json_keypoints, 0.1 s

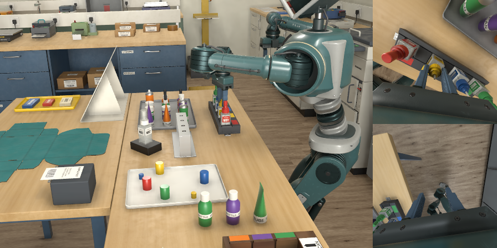R 308 -418 191, 0 0 -100, -82 -58 0, 52. L 398 2 95, 0 0 -100, 75 -66 0, 30. Base. Camera -236 1572 650, 43 -83 -36, -89 -45 -2
{"right": {"points": [308.1, -418.1, 310.7, 337.6, -397.2, 190.8, 278.7, -438.7, 190.7]}, "left": {"points": [398.2, 1.7, 214.6, 416.7, -14.6, 94.5, 379.2, 18.1, 94.7]}, "base": [0.0, 0.0, 0.000]}

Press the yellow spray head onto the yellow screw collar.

{"right": {"points": [308.1, -418.1, 310.7, 337.6, -397.2, 190.7, 278.7, -438.7, 190.7]}, "left": {"points": [398.2, 1.5, 214.1, 403.2, -7.4, 94.1, 392.6, 10.9, 94.1]}, "base": [-0.1, 0.1, 0.000]}
